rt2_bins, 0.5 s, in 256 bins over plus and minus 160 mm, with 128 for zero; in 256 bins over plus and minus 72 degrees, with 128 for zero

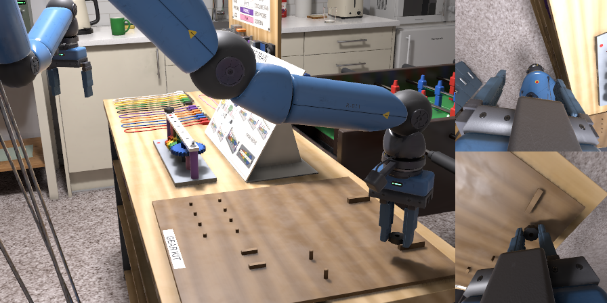R 584 -409 52, 0 0 -100, 36 -93 0, 29. L 349 538 174, 0 0 -100, 60 -80 0, 94. Base. Camera -138 -959 524, 53 78 -34, 82 -57 -3

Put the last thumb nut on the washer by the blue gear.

0 117 188 147 129 128 156 252 128 128 128 128 128 128 0 128 128 128
